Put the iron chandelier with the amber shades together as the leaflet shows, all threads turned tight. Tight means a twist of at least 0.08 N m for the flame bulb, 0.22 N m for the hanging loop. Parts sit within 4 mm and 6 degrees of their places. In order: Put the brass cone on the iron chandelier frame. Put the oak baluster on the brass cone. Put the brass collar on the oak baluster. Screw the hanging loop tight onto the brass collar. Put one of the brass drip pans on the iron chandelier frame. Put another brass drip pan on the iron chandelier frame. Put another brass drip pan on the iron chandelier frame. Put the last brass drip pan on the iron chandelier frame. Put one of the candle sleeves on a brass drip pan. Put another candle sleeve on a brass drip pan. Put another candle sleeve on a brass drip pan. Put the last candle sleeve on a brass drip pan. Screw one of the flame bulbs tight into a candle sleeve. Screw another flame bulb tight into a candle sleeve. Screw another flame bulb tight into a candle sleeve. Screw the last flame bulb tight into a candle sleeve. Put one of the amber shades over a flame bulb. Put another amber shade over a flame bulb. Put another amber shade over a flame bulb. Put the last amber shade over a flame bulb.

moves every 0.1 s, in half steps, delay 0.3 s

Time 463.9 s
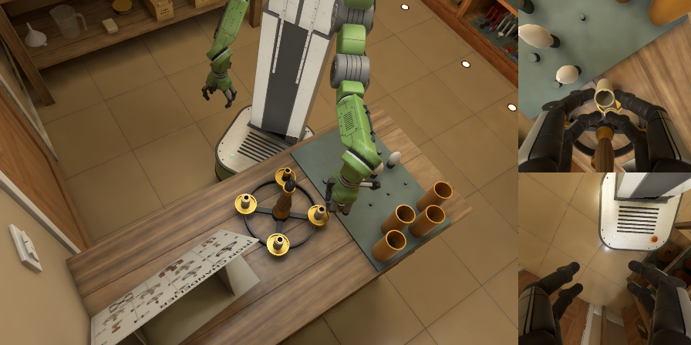C561 R487830523499600501592501461070t518457647i518543647m482543647r482457647e509726584 L577763380500600501495501400022t518518647i518480647m482489644r482509644e581708456

Lt500495498m500498500r500502500 B487478500
Li500507498m500497501r500502501
Li500508498m500499501
Lt500493497i500510497m500502499r500498499
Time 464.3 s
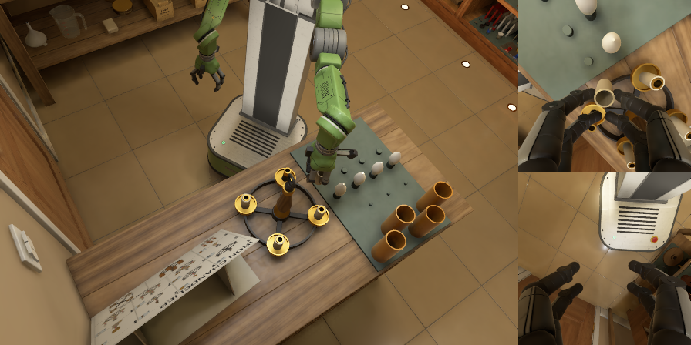C561 R475830543500600499592500461070t518457647i518543647m482543647r482457647e498726601 L564760401500600499495499400022t518518647i518480647m482489644r482509644e570708474

Lt500492497i500512496m500504498r500496498
hold
Lt500491497i500514496m500503499r500496499
Li500514495m500503499r500497499
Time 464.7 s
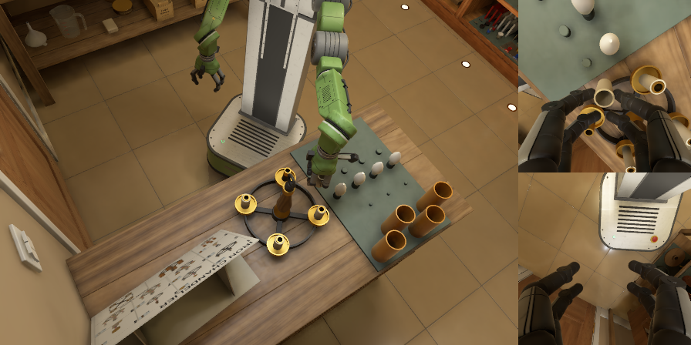C561 R476830540499600500592501461070t518457647i518543647m482543647r482457647e496726603 L566762398499600501495501400022t518518647i518480647m482488644r482509644e569708475

hold
Li500513496m500501500r500499500
L504502496t500492497i500512496r500501500
L496498502m500500501
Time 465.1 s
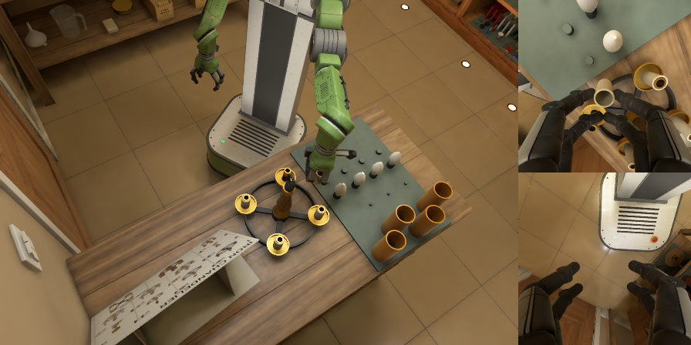C561 R475830542500600500592500461070t518457647i518543647m482543647r482457647e497726603 L565761400500600500495500400022t518518647i518480647m482491643r482506643e569708476

L476488511i500511496
L454476517m500499500
L433466524t500493498
L419462526i500511497
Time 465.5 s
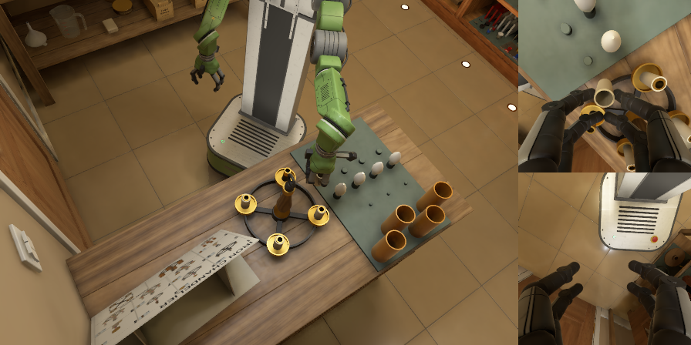C561 R475830541499600500592501461070t518457647i518543647m482543647r482457647e497726603 L564761399500600500495500400022t518518647i518480647m482491644r482507643e569708476

L413466526t500492497i500512496m500501500
L421482524
L448510517
L476528511
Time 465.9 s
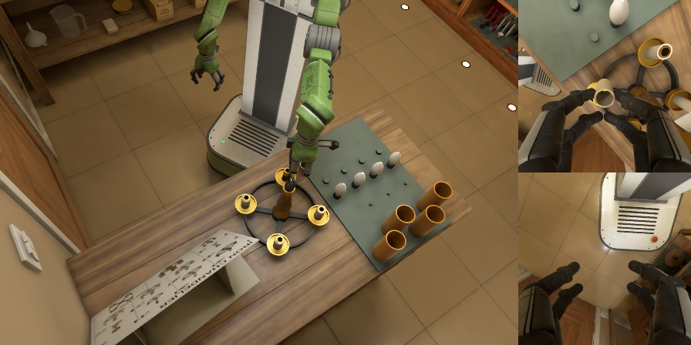C561 R475830542499600500592500461070t518457647i518543647m482543647r482457647e497726603 L549754404500600499495499400022t518518647i518480647m482491644r482507643e564707478

L492520504
L500506502
hold
hold
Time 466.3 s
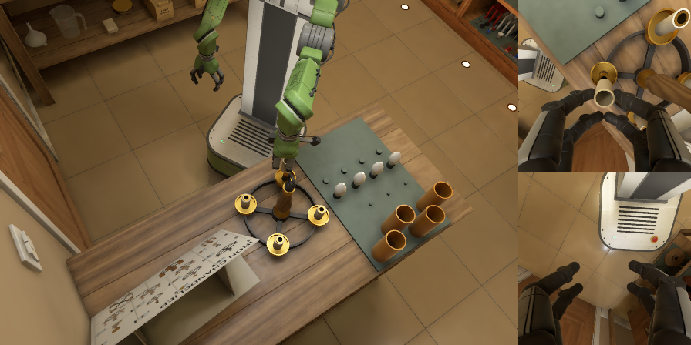C561 R475830542500600500592500461070t518457647i518543647m482543647r482457647e497726603 L539757407500600500495500400022t518518647i518480647m482491644r482507643e560708479

L502498502
L504500502
L508500502500500502500
L510502504
L510502504
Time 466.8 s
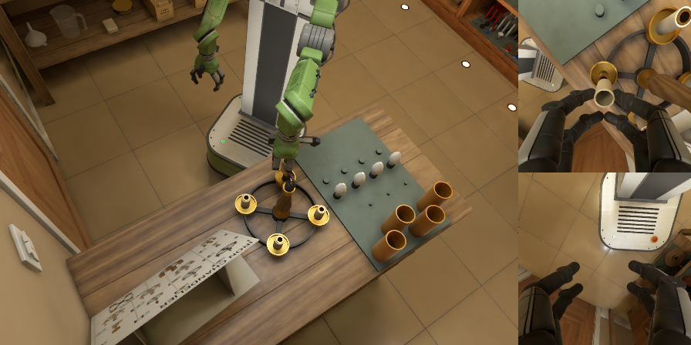C561 R475830542499600500592500461070t518457647i518543647m482543647r482457647e497726603 L539757407500600500495500400022t518518647i518480647m482491644r482507643e560709479

L508504504
L506504502
L504506502
L502506502
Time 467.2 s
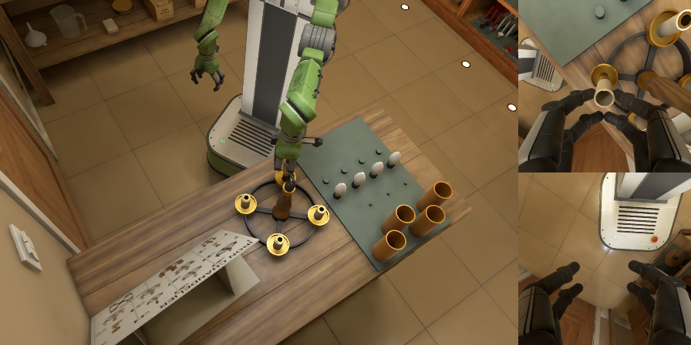C561 R475830542499600500592500461070t518457647i518543647m482543647r482457647e497726603 L541758407499600500495500400022t518518647i518480647m482491644r482507643e561709480

L500508502
L500508502
hold
hold
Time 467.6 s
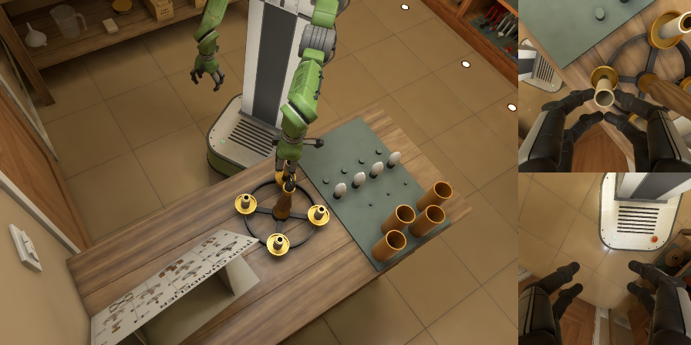C561 R475830542499600500592500461070t518457647i518543647m482543647r482457647e497726603 L542759407499600500495500400022t518518647i518480647m482491644r482507643e561710480

L500516502
L500534502
L500540502
L500538502
